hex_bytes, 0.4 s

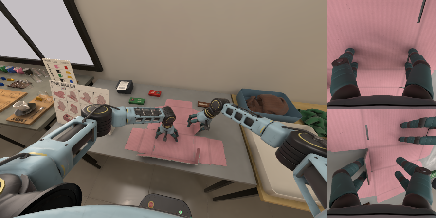R 194 609 398, -37 93 7, -91 -38 16, 63, tips 19 -40 131, 19 39 131, -19 40 131, -19 -40 131. L 21 669 356, 0 100 1, -98 0 18, 112, tips 19 66 131, 19 -66 131, -19 -66 131, -19 66 131. Base. Camera 1483, 0 75 66, 100 0 0

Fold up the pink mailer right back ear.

7FB9FDA817527FB7FE6F38007FC80C80080080080080080080080080080080080080080080018A800800800800800800800800800800800800800800800
